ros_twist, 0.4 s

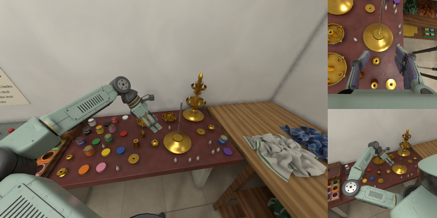R 640 -143 181, -21 -52 -83, -97 20 12, 67. Base. Camera 238 -32 566, 76 -29 -58, -36 -93 0

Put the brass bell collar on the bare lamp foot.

twist: {linear: {x: 0.036, y: 0.004, z: -0.088}, angular: {x: -0.16, y: 0.05, z: 0.39}}
gripper: {position: 0.067}
cmd_vel: {linear: {x: 0.000, y: 0.000}, angular: {z: 0.000}}
